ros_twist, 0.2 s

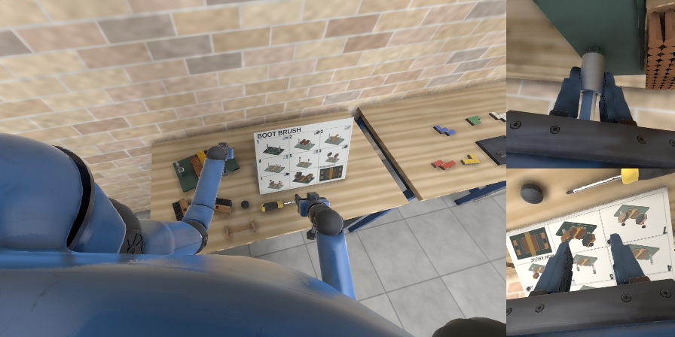R 439 -84 146, 60 22 -77, -34 94 0, 48. L 615 313 61, 63 15 -76, -24 97 -1, 27. Base. Head 17 59. Camera 95 20 875, 49 15 -86, 29 -96 0

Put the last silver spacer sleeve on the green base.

right_twist: {linear: {x: 0.000, y: 0.000, z: 0.000}, angular: {x: 0.00, y: 0.00, z: 0.00}}
right_gripper: {position: 0.048}
left_twist: {linear: {x: 0.002, y: 0.001, z: -0.046}, angular: {x: 0.00, y: 0.00, z: 0.00}}
left_gripper: {position: 0.000}
cmd_vel: {linear: {x: 0.000, y: 0.000}, angular: {z: 0.00}}
head: {pan: 0.00, tilt: 0.00}
